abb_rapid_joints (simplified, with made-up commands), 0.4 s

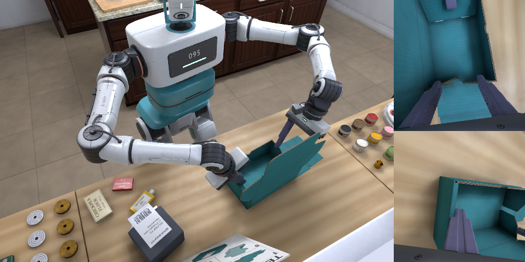R joints 88 38 -91 90 -74 65 -130, 514 -71 58, 3 48 -88, 4 88 48, 0. L joints 94 35 -92 81 -73 79 -49, 531 122 82, -2 -31 -95, -100 6 0, 72. Torso joints 341. Base. Camera 802 -448 826, -54 37 -75, 58 82 -1
T_ROB_R: MoveAbsJ [87.9,38.2,-90.9,89.7,-74.1,64.8,-129.6], v10, fine, tool0;
T_ROB_R: g_MoveTo 0.0;
T_ROB_L: MoveAbsJ [94.0,34.9,-92.4,80.6,-73.0,78.6,-49.0], v10, fine, tool0;
T_ROB_L: g_MoveTo 72.2;
Set_torso [341.2];
Set_base [0.0,0.0,0.0];

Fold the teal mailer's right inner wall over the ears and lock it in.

T_ROB_R: MoveAbsJ [86.8,37.9,-91.4,88.7,-74.6,64.4,-130.5], v30, fine, tool0;
T_ROB_R: g_MoveTo 1.5;
T_ROB_L: MoveAbsJ [92.9,34.2,-93.3,79.7,-73.6,78.5,-49.3], v30, fine, tool0;
T_ROB_L: g_MoveTo 73.0;
Set_torso [339.9];
Set_base [0.1,0.0,0.0];
